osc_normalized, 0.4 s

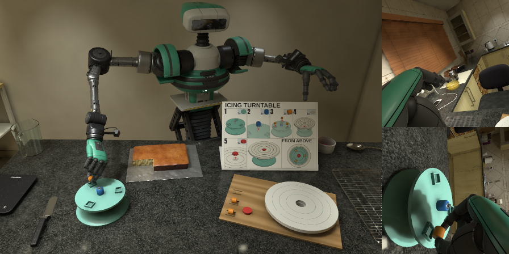R 418 -647 105, 18 -54 -82, 95 31 0, 5, tips 16 32 123, 16 60 124, 6 45 63, -10 43 56, -22 41 51. L 599 199 368, 62 -24 -74, -78 -8 -63, 96, tips 15 12 123, 21 -106 124, 4 -106 125, -13 -107 122, -28 -104 102. Base. Camera 1363 -652 787, -81 35 -48, 40 92 0

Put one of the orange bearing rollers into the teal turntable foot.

[0.001, 0.000, -0.055, 0.000, 0.000, 0.000, 1.00, 0.000, 0.000, 0.000, 0.000, 0.000, 0.000, 0.000, 0.000, 0.000, 0.000, 0.000, 0.000, 0.000, 0.000, 0.000, 0.000, 0.000, 0.000, 0.000, 0.000, 0.000, -1.00, 0.000, 0.000, 0.000, 0.000, 0.000, 0.000, 0.000, 0.000, 0.000, 0.000, 0.000, 0.000, 0.000, 0.000, 0.000, 0.000, 0.000, 0.000]
